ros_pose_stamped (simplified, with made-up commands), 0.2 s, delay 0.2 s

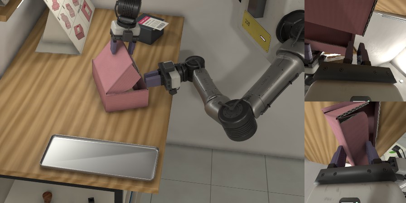R 578 -85 162, 14 -1 -99, -99 4 -14, 55. L 521 60 115, 99 -3 -13, 2 100 -9, 14. Base. Camera 1013 1424 1123, -28 -75 -60, -95 31 5
right_pose: {position: {x: 0.5781, y: -0.0855, z: 0.1624}, orientation: {x: -0.690, y: 0.720, z: -0.052, w: 0.048}}
right_gripper: {position: 0.0553}
left_pose: {position: {x: 0.5213, y: 0.0601, z: 0.1150}, orientation: {x: -0.021, y: 0.751, z: -0.040, w: 0.659}}
left_gripper: {position: 0.0143}
base: {forward: 0.0000, left: 0.0000, turn_left: 0.000}

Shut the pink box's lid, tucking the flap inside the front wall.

right_pose: {position: {x: 0.5669, y: -0.0844, z: 0.1399}, orientation: {x: -0.683, y: 0.712, z: -0.119, w: 0.112}}
right_gripper: {position: 0.0540}
left_pose: {position: {x: 0.5231, y: 0.0994, z: 0.1162}, orientation: {x: -0.103, y: 0.869, z: -0.137, w: 0.464}}
base: {forward: -0.0001, left: -0.0002, turn_left: 0.000}
